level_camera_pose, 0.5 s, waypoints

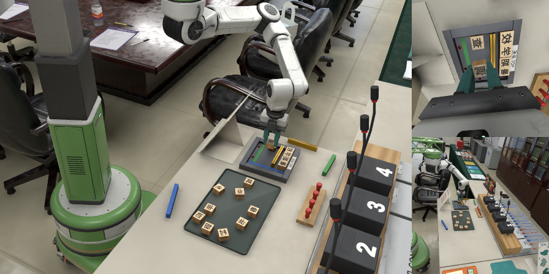R 270 954 1236, 0 100 0, 93 0 -37, 29. Base. Camera 1042, 2 61 80, 100 -3 0
R567739559500600500593500463029 B500500500

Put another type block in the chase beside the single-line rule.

R569744563500600500591501458019
